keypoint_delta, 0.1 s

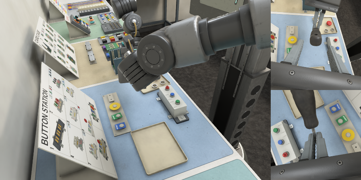R -27 450 653, 3 83 -56, -100 0 -6, 5. L -18 353 521, -5 60 80, 100 0 6, 54. Base. Camera 617, -5 62 78, 100 8 0

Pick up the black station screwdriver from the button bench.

R500501500494499499504499500 L500500500499500500499500500 B500500500
